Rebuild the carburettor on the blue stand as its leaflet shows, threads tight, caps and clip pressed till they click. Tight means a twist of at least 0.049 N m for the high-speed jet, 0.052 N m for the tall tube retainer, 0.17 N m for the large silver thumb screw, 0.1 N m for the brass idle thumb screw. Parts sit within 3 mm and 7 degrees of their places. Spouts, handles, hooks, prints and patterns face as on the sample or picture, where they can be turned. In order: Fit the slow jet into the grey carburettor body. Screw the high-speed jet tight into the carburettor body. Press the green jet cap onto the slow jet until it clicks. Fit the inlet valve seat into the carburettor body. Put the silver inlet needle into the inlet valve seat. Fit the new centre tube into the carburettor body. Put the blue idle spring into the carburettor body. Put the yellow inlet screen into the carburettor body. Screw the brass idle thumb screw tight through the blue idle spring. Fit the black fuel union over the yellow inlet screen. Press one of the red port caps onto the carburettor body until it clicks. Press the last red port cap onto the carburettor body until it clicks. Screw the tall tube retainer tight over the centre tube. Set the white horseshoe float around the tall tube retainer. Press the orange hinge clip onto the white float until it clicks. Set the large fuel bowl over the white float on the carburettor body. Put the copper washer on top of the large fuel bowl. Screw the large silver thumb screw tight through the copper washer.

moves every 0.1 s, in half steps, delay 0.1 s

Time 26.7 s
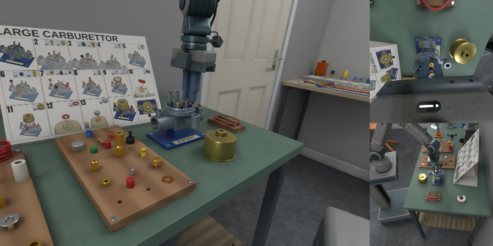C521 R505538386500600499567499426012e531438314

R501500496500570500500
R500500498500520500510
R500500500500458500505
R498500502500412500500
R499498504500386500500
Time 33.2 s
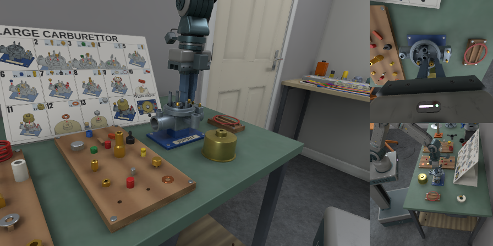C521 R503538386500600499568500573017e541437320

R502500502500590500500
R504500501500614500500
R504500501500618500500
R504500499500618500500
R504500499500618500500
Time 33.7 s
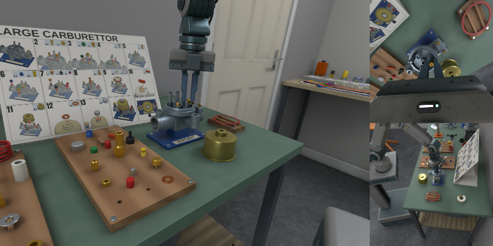C521 R504538386500600499600500500012e537437317

R504500499500618500500
R504500497500618500500
R504500497500616500500
R503500495500610500500
R502498498500572500500
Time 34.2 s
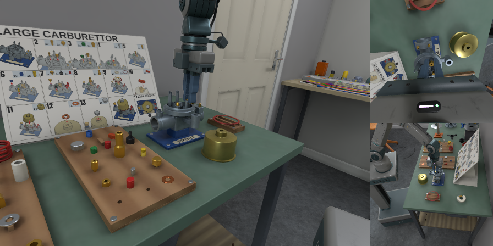C521 R505538386500600499551499414012e531438314

R502498500500522500510
R500498500500458500505
R498500502500410500500
R499500504500386500500
R497500505500382500500
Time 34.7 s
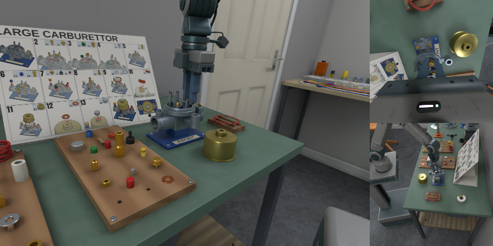C521 R505538386500600499566499425017e531438313

R496500503500382500500
R496500501500382500500
R496500499500382500500
R496500499500382500500
R496500499500382500500
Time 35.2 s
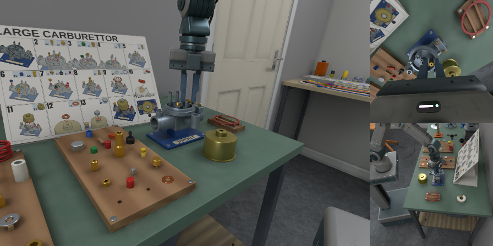C521 R504538386500600499598500520017e537437317

R496500499500390500500
R498500498500430500500
R500500500500480500492
R502500500500542500500
R502500502500588500500
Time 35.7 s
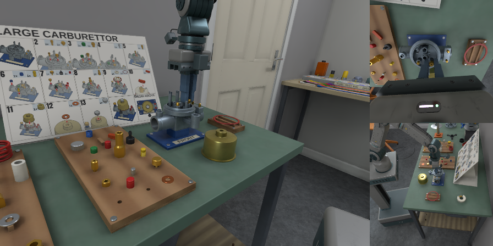C521 R503538386500600499571500571012e541437319

R504500501500612500500
R504500501500618500497
R504500499500618500497
R504500499500618500505
R504500499500618500500
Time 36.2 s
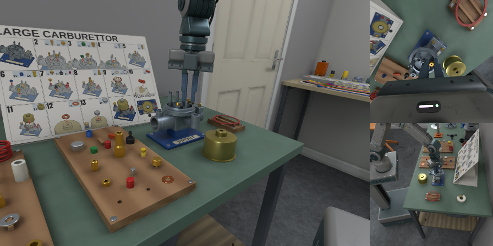C521 R504538386500600499595500470012e534437316

R504500497500618500500
R504500497500618500500
R503500495500610500500
R502498498500572500500
hold
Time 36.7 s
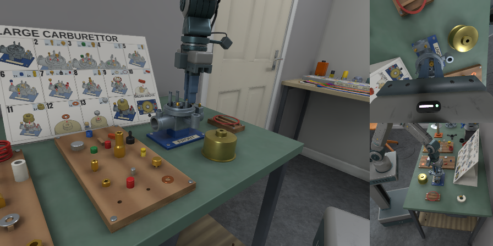C521 R505538386499600499536499407012e529438313

hold
hold
hold
hold
hold
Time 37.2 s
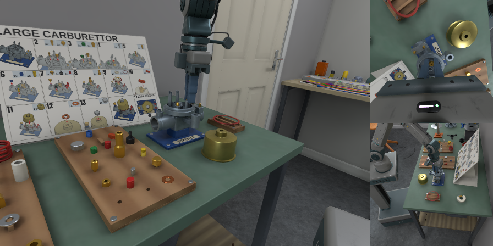C521 R505538386500600499531499405012e528438312

hold
R500498502500454500510
R498498502500408500505
R499498504500384500500
R498500502500384500500
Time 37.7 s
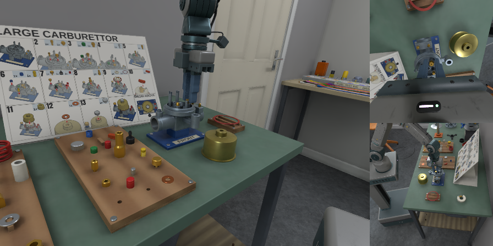C521 R505538386500600499567499425017e530438313

R496500501500382500500
R496500501500382500500
R496500501500382500500
R496500501500382500500
R496500499500382500500
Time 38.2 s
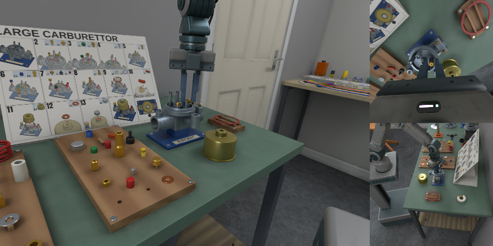C521 R504538386500600499598500520017e536437317

R495500497500390500500
R498500498500430500500
R500500500500480500492
R502500502500542500500
R504500501500588500500
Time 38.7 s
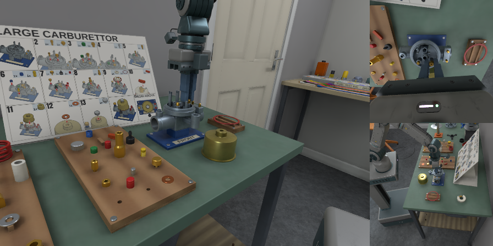C521 R503538386500600499571501571012e540437319

R504500501500612500500
R504500501500618500500
R504500499500618500500
R504500499500618500500
R504500497500618500500
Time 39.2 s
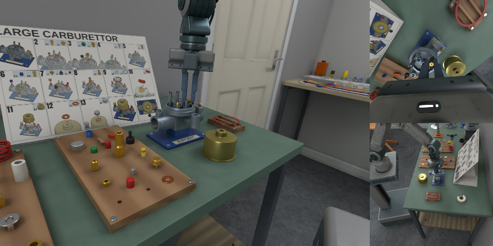C521 R504538386500600499598500480012e535437316

R504500497500618500500
R503500495500618500500
R503500495500610500500
R502500498500572500500
R502500498500522498505
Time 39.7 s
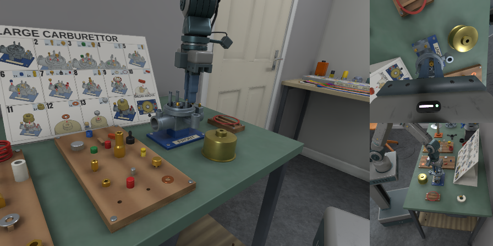C521 R505538386500600499536499407012e529438313

R500500500500458500500
R498500502500410500500
R499498504500386500500
R497500505500382500500
R496500503500382500500
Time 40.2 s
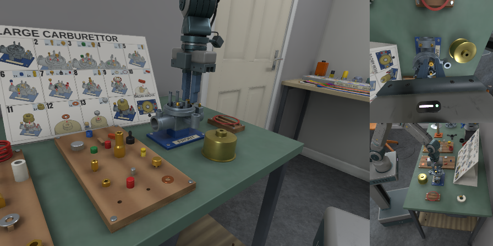C521 R505538386500600499581500441017e532437314

R496500501500382500500
R496500501500382500500
R496500501500382500500
R496500499500382500500
R495500497500390500500
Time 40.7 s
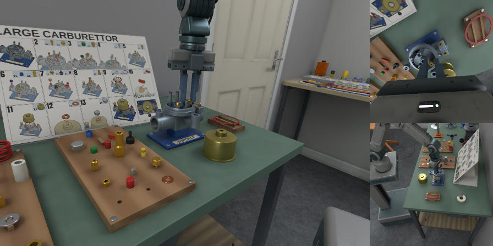C521 R504538386500600499592500540017e538437318

R498500498500430500500
R500500500500480500492
R502500502500542500500
R502500502500588500500
R504500501500612500500
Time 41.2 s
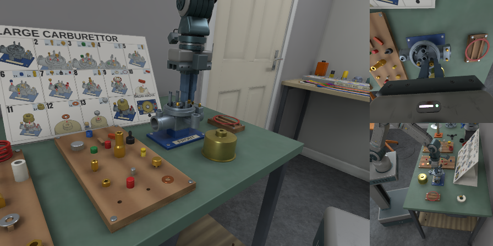C521 R503538386500600499581500558012e540437319

R504500501500618500500
R504500499500618500500
R504500499500618500500
R504500497500618500500
R504500497500618500500
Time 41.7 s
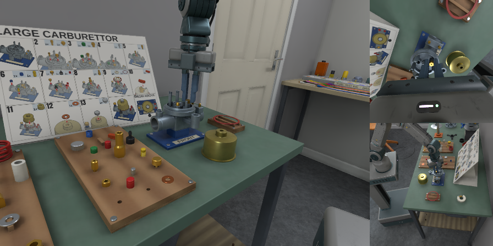C521 R505538386500600499592500460012e534437316

R503500495500618500500
R503500495500610500500e482502488
R502500498500572500500
R502500498500522500505
R500500500500458500500
